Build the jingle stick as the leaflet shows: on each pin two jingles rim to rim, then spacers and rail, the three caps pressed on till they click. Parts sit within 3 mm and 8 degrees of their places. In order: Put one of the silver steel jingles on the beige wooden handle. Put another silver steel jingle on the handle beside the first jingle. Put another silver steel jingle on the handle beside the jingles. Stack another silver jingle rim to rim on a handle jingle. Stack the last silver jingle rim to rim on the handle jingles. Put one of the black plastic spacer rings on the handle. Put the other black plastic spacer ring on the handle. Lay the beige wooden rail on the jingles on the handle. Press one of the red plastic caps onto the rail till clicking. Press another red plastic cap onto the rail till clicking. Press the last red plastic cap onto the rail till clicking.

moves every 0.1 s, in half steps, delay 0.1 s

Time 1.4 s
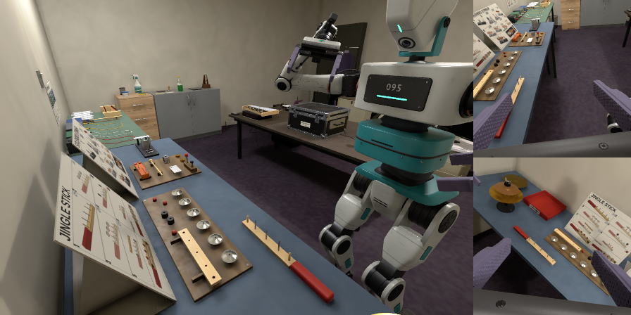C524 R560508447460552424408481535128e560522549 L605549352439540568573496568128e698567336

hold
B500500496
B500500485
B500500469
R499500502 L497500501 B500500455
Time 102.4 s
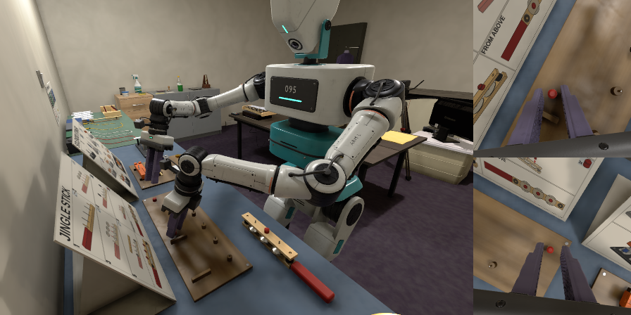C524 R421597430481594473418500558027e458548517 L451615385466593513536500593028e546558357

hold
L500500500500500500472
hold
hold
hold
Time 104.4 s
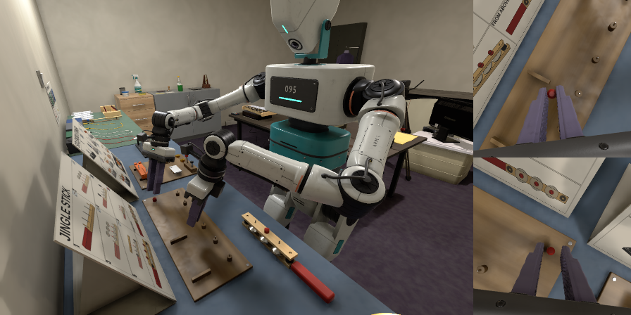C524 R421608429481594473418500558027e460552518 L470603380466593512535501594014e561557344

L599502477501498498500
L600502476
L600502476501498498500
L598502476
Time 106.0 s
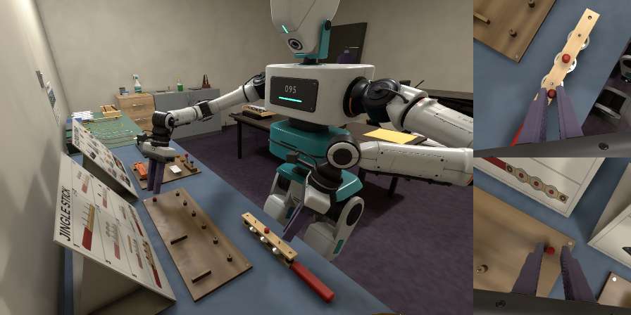C524 R421608430481594473418500558027e460552518 L532603366466593511531500595014e625538332

R500520500 L482512505
R500528500 L481514507
R500530500 L487516506
R500526500 L494516501
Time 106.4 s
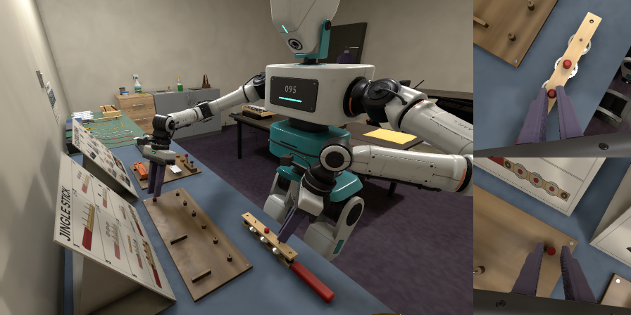C524 R421612429481594473418500558027e461554518 L528605367466594511531500595014e621542332

R500518500 L500516500
R500510500500500500473 L502514501
R500504500 L500514500
L500512500
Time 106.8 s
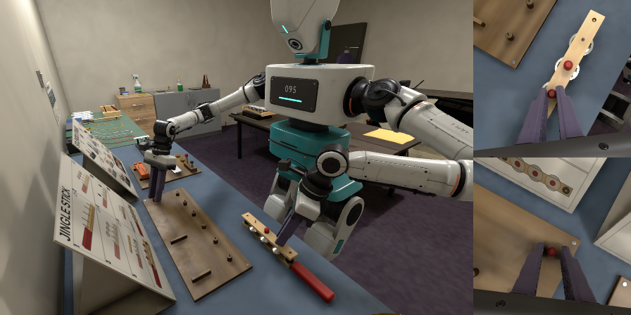C524 R421616429481594473418500558027e461555518 L528608367466593511531500595014e621544332

L500514500
L500514500
hold
hold
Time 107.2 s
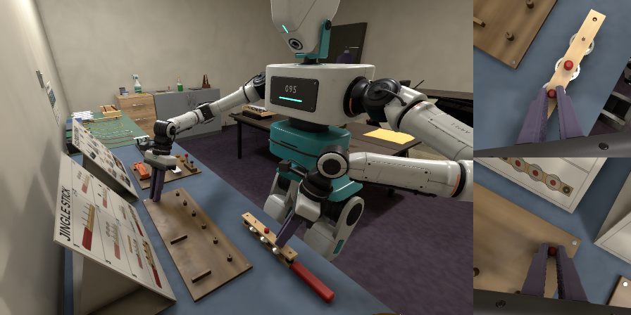C524 R421616429481594473418500558014e461555518 L528609367465593511531501595014e621544332

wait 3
R498490499 L502508501
R498476499 L502502501501498498513
R501460498
R508448498 L502500501
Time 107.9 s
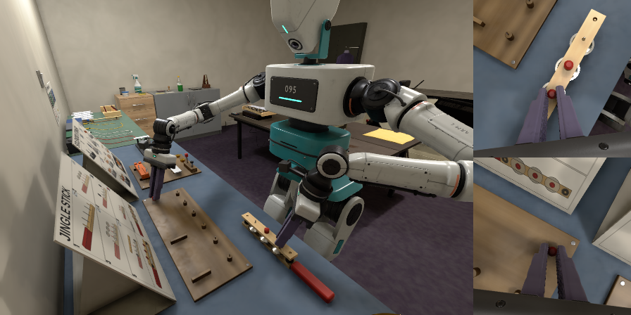C524 R421614429481594473418500558014e461554518 L528609367465593511531500595014e621544332

R524452492500496500500 L502492501
R544464481500492500500 L501478498
R568480471500488500500 L502460494
R585492466501486498500 L508448488500500500523
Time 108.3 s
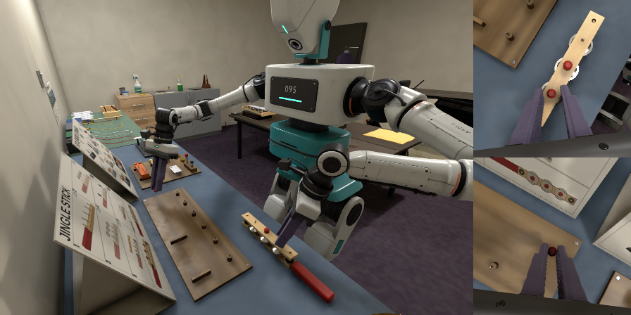C524 R426604427481594472417500556014e460552518 L528607367466593511530500595027e621543332

R595500462501484498500 L520440470
R597500459500482500500 L531438453
R599500460500482500500 L537438445
R599500460501484498500 L538440443
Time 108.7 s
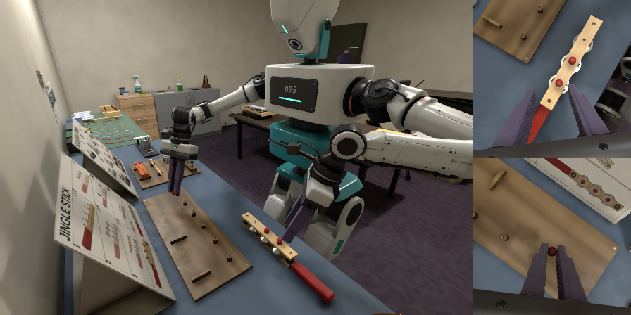C524 R446603419484594470411499545014e460554513 L532594361466593511530500595050e627534332

R599500460501484498500 L534444446
R599500460500482500500 L531452453
R599500460498482499500 L522468467
R599500460499484497500 L513480480
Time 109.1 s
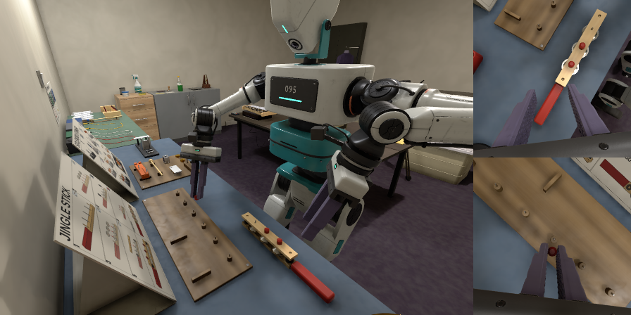C524 R468603411488594469406499534014e461557503 L540582350466593511530500595050e638521337

R597500459499484497500 L507492490
R596500461500482500500e521518432
R598500462500482500500
R598500462500484500500
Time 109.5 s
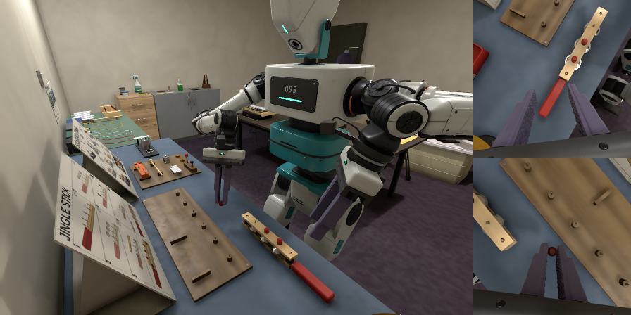C524 R489603402493594467402500521014e464561490 L541579347466593511530500595050e640518338

R589500464498484499500
R579500468498486499500
R558500478498490499500
R536498486500494500500
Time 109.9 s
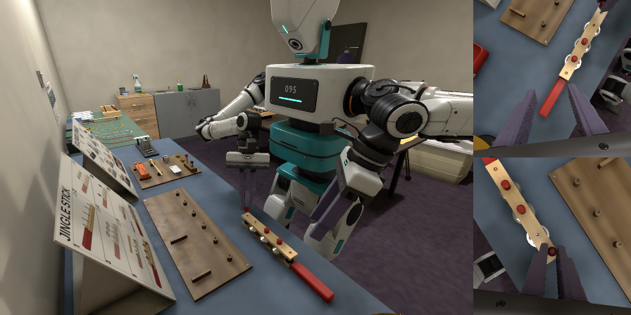C524 R509603395497594467400500510014e470563476 L541580347466593511530500595050e640518338

R516500494
R504500498
hold
hold
R500502493
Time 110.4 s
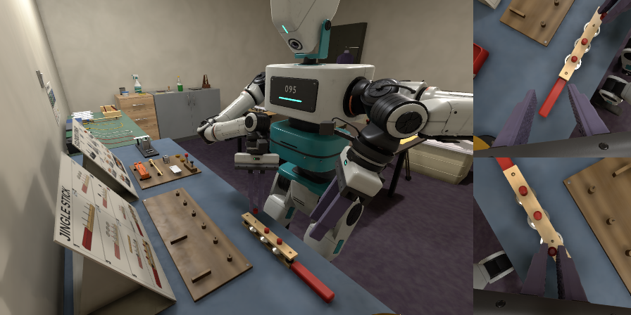C524 R513603393497594467400500507014e472563472 L541580347466593511530500595050e640518338

R500506486
R499510480
R499514480
R499516487
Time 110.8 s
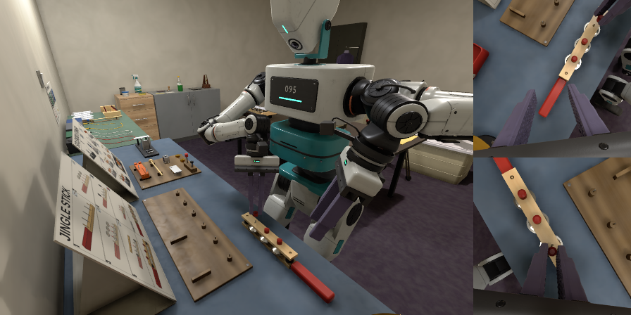C524 R513604390498594467400500507014e473563470 L541580347466593511530500595050e640518338

R499516494
R498516499
R500514500
R500514500
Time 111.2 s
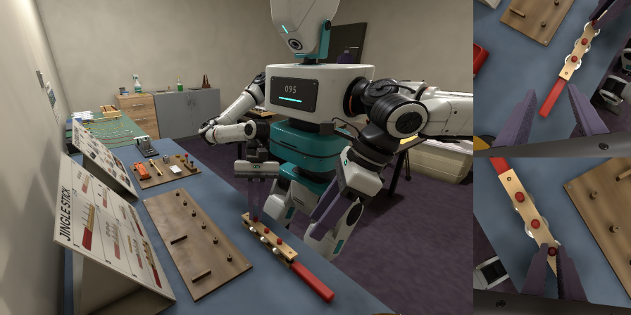C524 R513607388498594467400500507014e474564470 L541580347466593511530500595050e640518338

R500512500
R500514500
hold
R500514500
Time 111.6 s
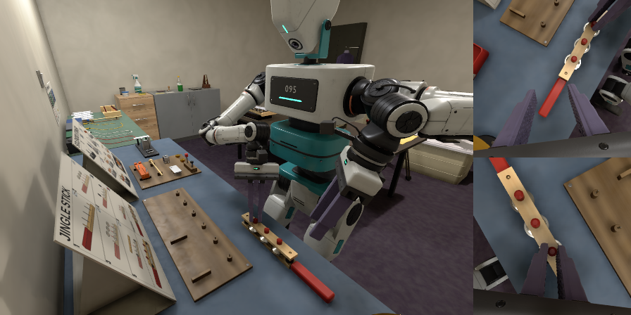C524 R513609388497594466400500507014e474565471 L541579347466593511530500595050e640518338

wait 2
R500508500
R500504500503500499513
R500502500
hold
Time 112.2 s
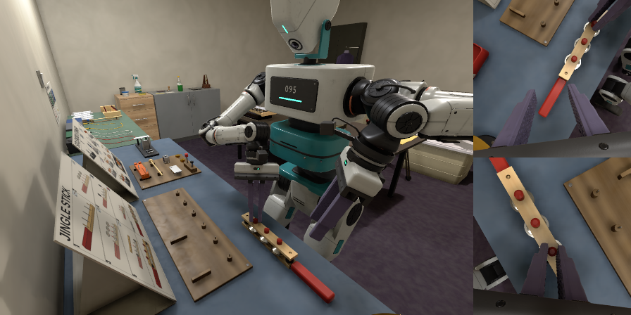C524 R513609388497594466400500507014e474565471 L542580347466593511530500595050e640518338

hold
R500498500
R500490500
R500478500
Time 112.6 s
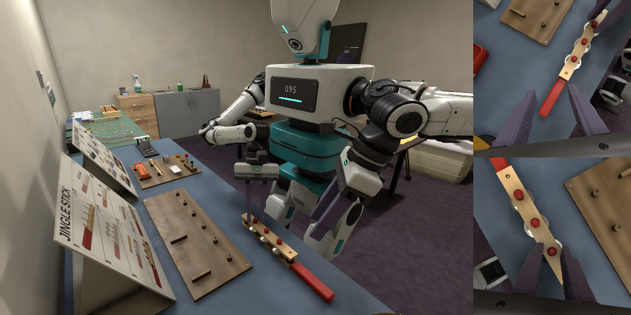C524 R513609388498594467400500507027e474565471 L541580347466593511530500595050e640518338

R497462505
R491448513500500500523
R481440528
R470438545
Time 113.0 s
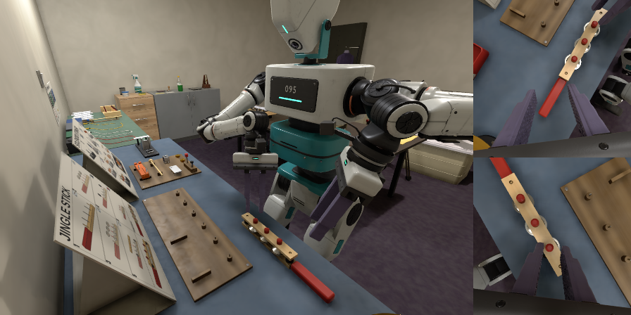C524 R512599390498594466400500507027e472562470 L541580347466593511530500595050e640518338

R462440557e456458540
R461440558e449438548
R464444553e453436548
R469452547e467452543 L500500500
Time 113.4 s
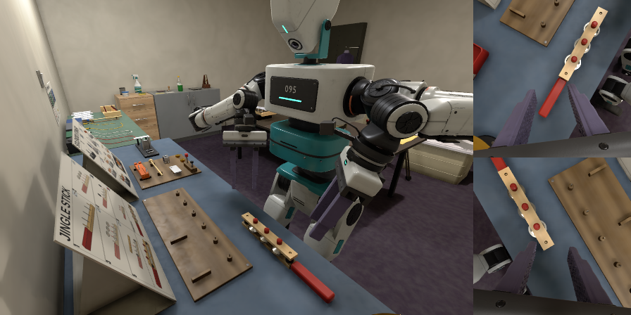C524 R504586402497594466400500507050e463553478 L541579347466593511530500595050e640518338

R478468533e483476529
R487480520
R493492510
hold
